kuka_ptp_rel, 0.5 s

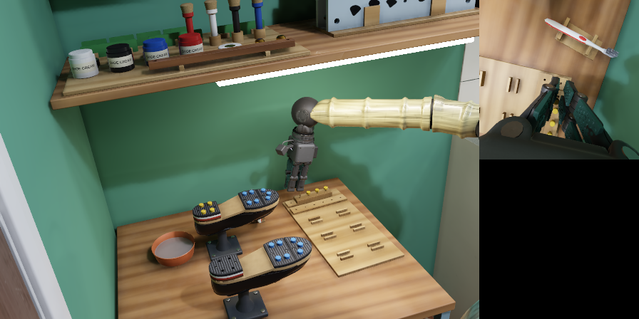R joints 112 18 72 71 -59 -78 -39, 881 45 84, 0 20 -98, 100 -3 0, 11. Torso joints 401. Base. Camera -200 464 792, 86 -20 -46, -28 -96 -10

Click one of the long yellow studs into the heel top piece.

PTP_REL {A1 5.37, A2 3.02, A3 1.05, A4 13.53, A5 1.05, A6 1.68, A7 9.91}
GRIP(0.0)
